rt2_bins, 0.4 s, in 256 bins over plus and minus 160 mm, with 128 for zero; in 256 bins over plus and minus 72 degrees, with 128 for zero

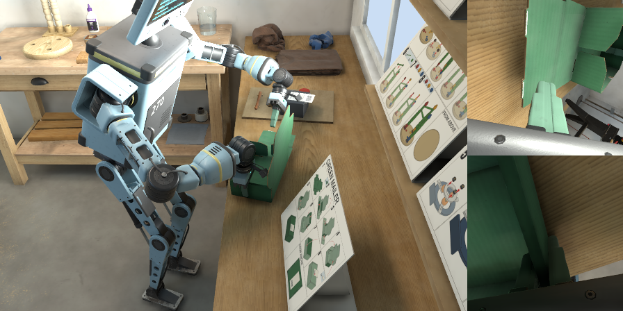R 468 -126 830, 1 11 -99, -1 -99 -11, 9. L 458 263 886, 0 -73 -69, -11 -68 72, 0. Base. Camera 916 -1368 1938, -30 76 -58, 94 34 -4

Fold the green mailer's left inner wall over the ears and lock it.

0 128 127 129 130 128 128 255 131 156 91 124 135 134 254 128 128 128
